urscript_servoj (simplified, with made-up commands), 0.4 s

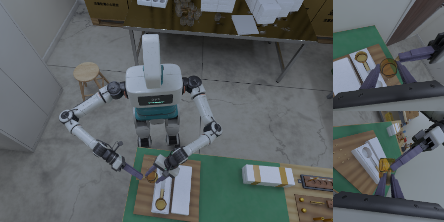R joints 75 63 -73 111 -80 36 -86, 543 -117 224, 47 73 -49, 56 18 81, 15. L joints 79 16 -58 79 -96 82 28, 556 -49 224, 14 -55 -82, -53 -75 41, 61. Torso joints 389. Base. Camera 816 -1 1359, -51 5 -86, 9 100 0
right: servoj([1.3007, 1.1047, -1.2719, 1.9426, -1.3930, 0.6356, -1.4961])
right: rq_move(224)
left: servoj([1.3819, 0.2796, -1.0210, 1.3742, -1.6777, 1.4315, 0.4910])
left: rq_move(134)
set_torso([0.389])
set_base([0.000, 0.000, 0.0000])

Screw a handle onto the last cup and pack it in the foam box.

right: servoj([1.3384, 1.0739, -1.2640, 1.8876, -1.3349, 0.7449, -1.4306])
right: rq_move(231)
left: servoj([1.3822, 0.2781, -1.0201, 1.3712, -1.6748, 1.4319, 0.4883])
left: rq_move(160)
set_base([0.000, 0.000, 0.0001])
